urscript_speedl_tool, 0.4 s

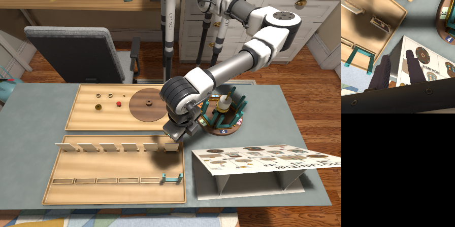R 57 514 227, 14 99 3, 66 -12 74, 28. Base. Camera 1509, 2 86 51, 100 -2 0

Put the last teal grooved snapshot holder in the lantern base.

speedl(in_tool([-0.039, -0.214, 0.008, -0.03, -0.11, -1.15]), a=5)
rq_move(178)
set_base([0.000, 0.000, 0.000])
